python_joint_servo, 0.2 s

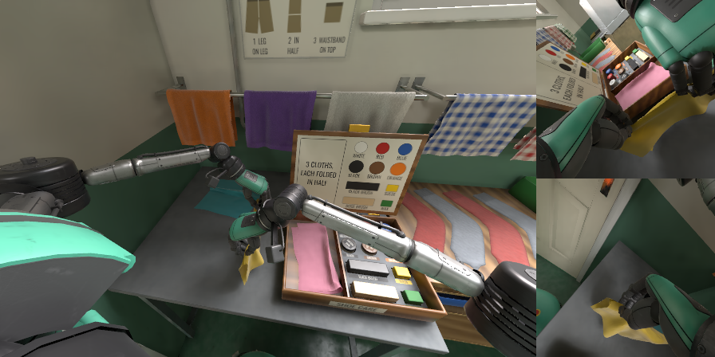R joints 69 4 -84 92 80 -59 -24, 302 211 145, 1 1 -100, -28 96 1, 0, tips 16 44 122, 21 58 126, 4 58 126, -13 53 122, -28 53 109. L joints 68 71 -77 97 113 -57 -60, 457 261 144, 0 -2 -100, -28 96 -2, 0, tips 17 -47 121, 21 -59 126, 4 -54 124, -13 -51 122, -27 -53 109. Torso joints 324. Base. Head 26 35. Camera 102 39 593, 70 35 -62, 44 -90 -2
right.servo_j([1.198, 0.074, -1.474, 1.607, 1.393, -1.030, -0.423])
right.gripper.move(0.000)
right.move_thumb(0.016, 0.044, 0.122)
right.move_index(0.021, 0.058, 0.126)
right.move_middle(0.004, 0.058, 0.126)
right.move_ring(-0.013, 0.053, 0.122)
right.move_little(-0.028, 0.053, 0.109)
left.servo_j([1.180, 1.231, -1.345, 1.695, 1.979, -0.990, -1.044])
left.gripper.move(0.000)
left.move_thumb(0.017, -0.047, 0.121)
left.move_index(0.021, -0.059, 0.126)
left.move_middle(0.004, -0.054, 0.124)
left.move_ring(-0.013, -0.051, 0.122)
left.move_little(-0.027, -0.053, 0.109)
torso.move(0.324)
base.move(0.000, 0.000, 0.000)
head.move(0.451, 0.619)

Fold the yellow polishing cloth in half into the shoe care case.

right.servo_j([1.195, 0.099, -1.466, 1.615, 1.404, -1.030, -0.446])
right.move_thumb(0.017, 0.061, 0.114)
right.move_index(0.020, 0.044, 0.120)
right.move_middle(0.005, 0.050, 0.123)
right.move_ring(-0.013, 0.052, 0.122)
left.servo_j([1.187, 1.197, -1.342, 1.669, 1.967, -0.994, -1.031])
left.move_thumb(0.018, -0.061, 0.114)
left.move_index(0.020, -0.043, 0.120)
left.move_middle(0.004, -0.050, 0.122)
